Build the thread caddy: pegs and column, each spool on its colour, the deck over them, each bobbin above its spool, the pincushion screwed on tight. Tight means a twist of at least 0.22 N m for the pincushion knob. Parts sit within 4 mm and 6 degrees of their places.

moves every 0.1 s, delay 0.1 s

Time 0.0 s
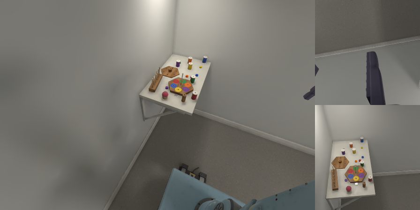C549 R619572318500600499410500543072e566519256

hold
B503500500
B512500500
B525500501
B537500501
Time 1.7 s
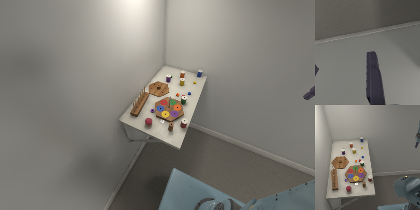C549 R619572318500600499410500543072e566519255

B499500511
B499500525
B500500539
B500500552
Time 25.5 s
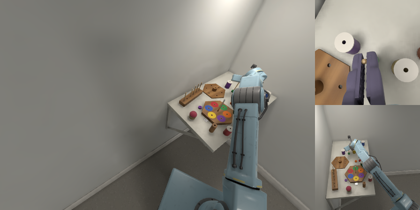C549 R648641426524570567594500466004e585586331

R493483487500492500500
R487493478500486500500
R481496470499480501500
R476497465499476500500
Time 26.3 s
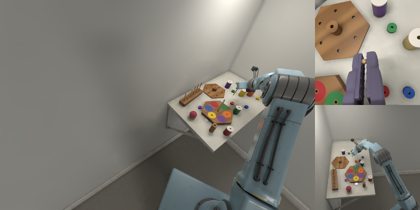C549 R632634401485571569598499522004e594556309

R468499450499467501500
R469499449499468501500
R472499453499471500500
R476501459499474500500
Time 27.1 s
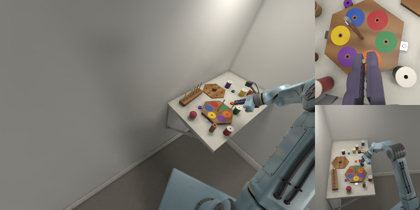C549 R611636368444571542559500581004e600549297

hold
hold
hold
R499501500
R497503500499500500500
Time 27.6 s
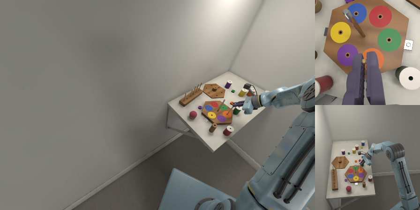C549 R611638368444572541559500581004e600550297

R498504500
R499506500
R500507500
R500508500
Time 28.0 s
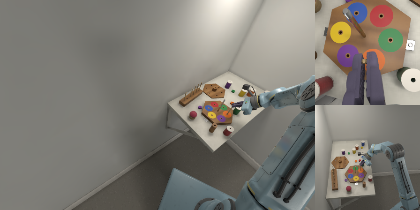C549 R610639368444572541559501581004e600550298

hold
hold
hold
R500507500
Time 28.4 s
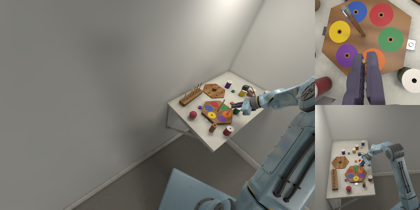C549 R611641368443572541559501581004e601551299

R500510500
R500512500
R500512501
hold
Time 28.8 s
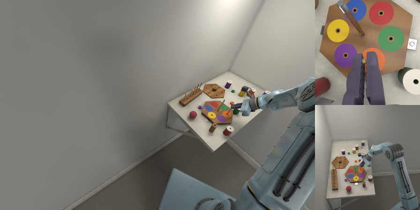C549 R611643368443572541559501581005e601552299

hold
R499504500
R499500500
hold
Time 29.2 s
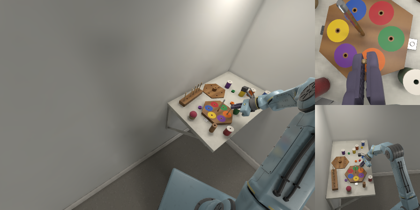C549 R610643368443572541559501581004e601552299

R500499500
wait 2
R500499500500500500510
R500499500500500500508
hold
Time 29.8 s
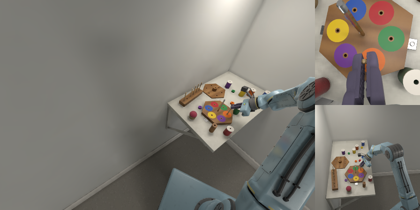C549 R610643368444572541559501581009e601552299

hold
hold
hold
R500488501
R499476502500499500505
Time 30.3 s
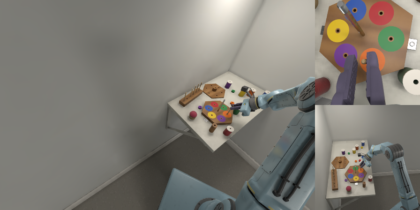C549 R610642368444572540559501581014e601551299

R492471504499496498500
R482475507497492495500
R466480513494486491500
R455486517493480488500
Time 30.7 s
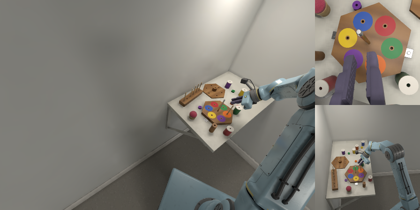C549 R605631371444576533552501586019e595547298

R449489520493477486500
R449490520494477485500
R449492521496477484500
R448494522497476484500
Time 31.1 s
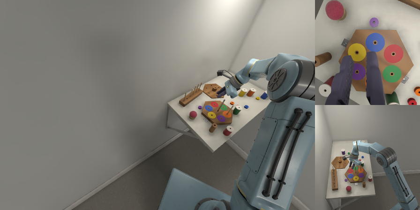C549 R581625381458591505516502599019e576546307

R449498522499477484500
R449500522501477483500
R449503523502477483500
R451505523503477484500
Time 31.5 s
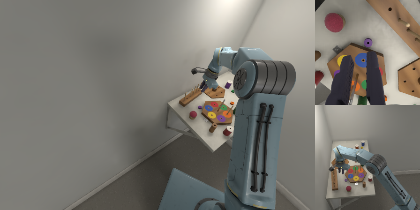C549 R561625389479598495485502599019e563549313

R461513519503481487500
R471519514503486491500
R484524509502493495500
R493524504
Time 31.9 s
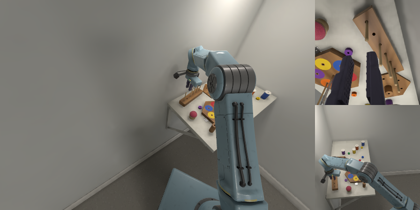C549 R545632397498600496460503592019e548558321

R499515500
R501505499500500500500
hold
hold
R501508499
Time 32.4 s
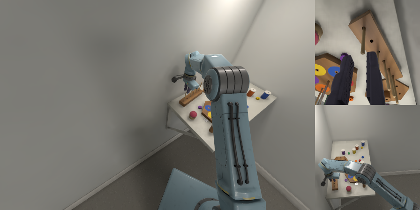C549 R545636397499600496460503591019e547559322

R501516499
R501521499
R500521498
R501518498
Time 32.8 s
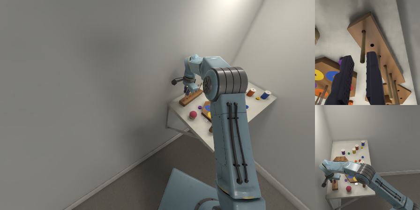C549 R545643397498600496460503591019e548561323

R501514498
R501508498
hold
hold
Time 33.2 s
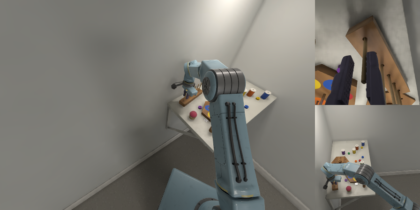C549 R546648396498600496460503591019e548562324

R500499501500500500481
hold
R500500500
hold
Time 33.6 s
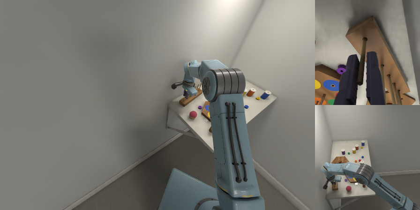C549 R546648396498600496460503591006e548562324

hold
hold
hold
hold
R500487500
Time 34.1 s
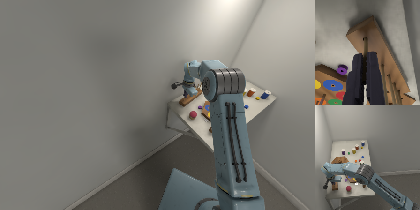C549 R546648396498600496460503591005e548562324

R501474500
R506465497501499500500
R513466493
R526477484500498500500
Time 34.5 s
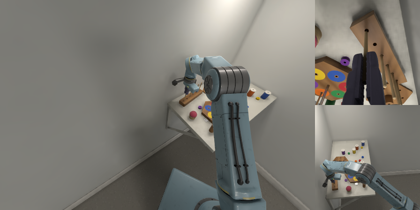C549 R547639395499600496459503591005e548558321

R537492476500496499500
R545501470501496499500
R548504468501496500500
R550505467501495500500
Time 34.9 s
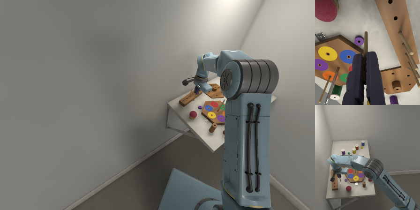C549 R561633386499600497455502589005e556548313

R550505467501495500500
R550505466501496499500
R549506466501496499500
R543506470500496500500
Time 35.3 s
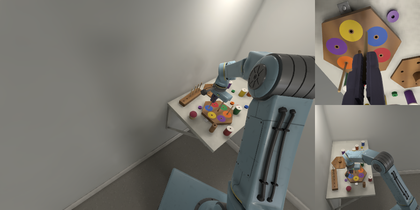C549 R583635371499600499449500586005e566541304

R537507476500496500500
R523513485
R511517493
R503512498
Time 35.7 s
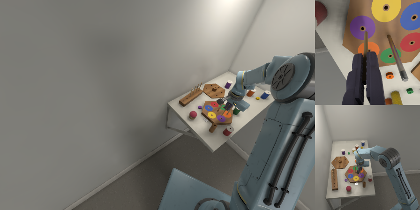C549 R598639360499600500444500583005e574539299

R501506500
hold
hold
hold
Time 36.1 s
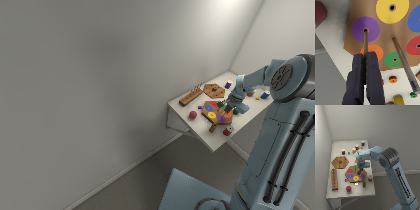C549 R599643360499600499444500583005e575540301

R500502499
R499505499500500499500
R499507500
R499508500
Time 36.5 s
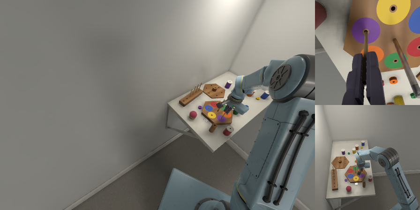C549 R599644360500600500444500583005e575541301

R500509500
R500512500
R500512500
R500512500
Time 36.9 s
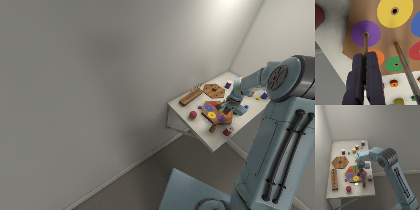C549 R599647360500600499444501583005e576542303

R500509500
R500506500
R500503500
R500499500
hold
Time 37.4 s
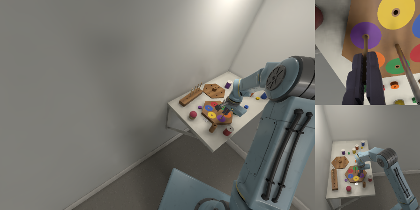C549 R599648360500600499444501583005e576542303

R500498500
hold
hold
R500500500
hold
hold
hold
R500500500500500500510
R500500500500500500508
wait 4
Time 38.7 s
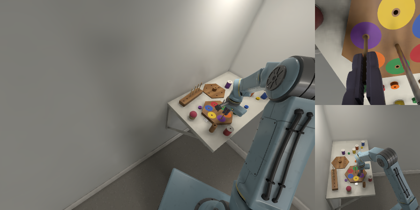C549 R599648360500600499444501583007e576542303

hold
hold
hold
hold
R500486501
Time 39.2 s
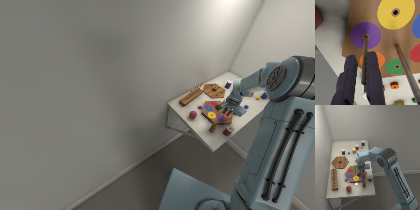C549 R599648360500600499444501583014e576542303

R499472502
R496463504500499500500
R491465508500499500505
R481474519501498500500
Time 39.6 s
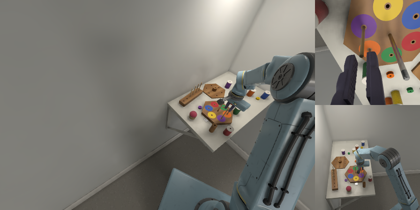C549 R597634362500600500444501583016e572538298

R472487530501496500500
R465497539500495500500
R460500542501496499500
R459500543502496499500
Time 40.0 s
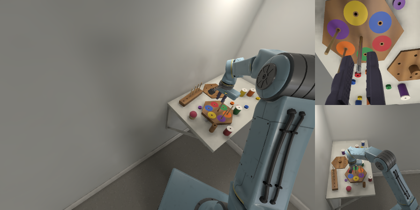C549 R585631375501600500439500579019e568540303

R458500544501495500500
R459501544501495500500
R460501543502495500500
R464501538502496500500
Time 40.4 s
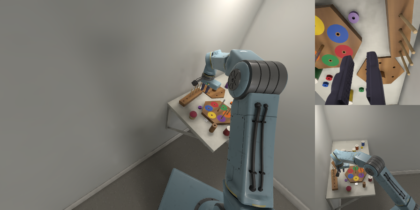C549 R565631396501600503433499574019e558553318

R471504531501497500500
R482511520501498500500
R491516510
R498511503500499500500
